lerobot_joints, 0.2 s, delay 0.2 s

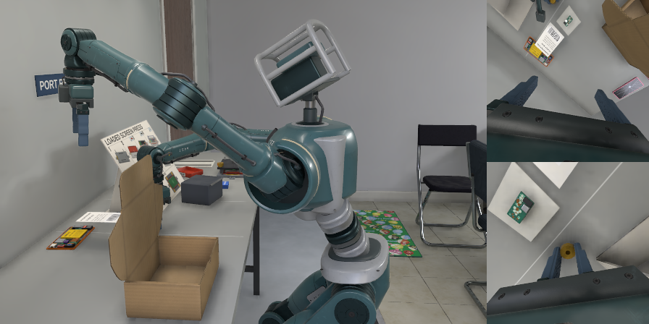R joints 94 -12 -95 60 -84 86 2, 465 131 18, 1 0 -100, 94 -35 1, 26. L joints 145 42 -126 62 -59 105 -120, 493 375 331, 12 -2 -99, -72 69 -10, 110. Torso joints 269. Base. Camera -230 1196 504, 35 -91 -23, -93 -35 -1
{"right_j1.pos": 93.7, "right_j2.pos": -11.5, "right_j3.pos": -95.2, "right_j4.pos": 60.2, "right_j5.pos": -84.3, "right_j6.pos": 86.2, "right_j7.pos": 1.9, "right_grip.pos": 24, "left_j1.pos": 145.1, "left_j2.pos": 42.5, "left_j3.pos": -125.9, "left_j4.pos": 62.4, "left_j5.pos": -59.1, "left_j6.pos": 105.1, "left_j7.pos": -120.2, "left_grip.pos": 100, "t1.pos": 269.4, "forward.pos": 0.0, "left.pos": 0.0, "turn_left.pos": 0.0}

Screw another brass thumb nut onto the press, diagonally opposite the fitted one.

{"right_j1.pos": 99.7, "right_j2.pos": -8.5, "right_j3.pos": -90.4, "right_j4.pos": 63.9, "right_j5.pos": -80.9, "right_j6.pos": 92.3, "right_j7.pos": -12.2, "right_grip.pos": 16, "left_j1.pos": 145.1, "left_j2.pos": 42.4, "left_j3.pos": -125.9, "left_j4.pos": 62.4, "left_j5.pos": -59.1, "left_j6.pos": 105.1, "left_j7.pos": -120.1, "left_grip.pos": 100, "t1.pos": 269.4, "forward.pos": -0.1, "left.pos": 0.1, "turn_left.pos": 0.0}
